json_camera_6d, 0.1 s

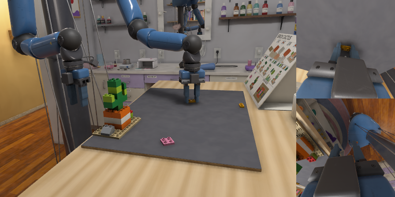R -254 12 842, 5 95 30, -87 -11 49, 43. L 180 3 951, 5 95 30, -99 7 -8, 31. Base. Camera 321, -5 -95 -29
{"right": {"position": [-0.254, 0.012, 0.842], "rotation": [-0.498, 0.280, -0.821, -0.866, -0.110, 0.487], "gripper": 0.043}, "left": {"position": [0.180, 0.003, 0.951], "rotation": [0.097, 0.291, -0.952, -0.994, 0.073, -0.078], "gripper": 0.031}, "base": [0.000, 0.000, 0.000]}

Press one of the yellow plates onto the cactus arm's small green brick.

{"right": {"position": [-0.254, 0.012, 0.842], "rotation": [-0.496, 0.280, -0.822, -0.867, -0.110, 0.486], "gripper": 0.043}, "left": {"position": [0.151, -0.010, 0.929], "rotation": [0.051, 0.294, -0.955, -0.997, 0.062, -0.034], "gripper": 0.000}, "base": [0.000, 0.000, 0.000]}
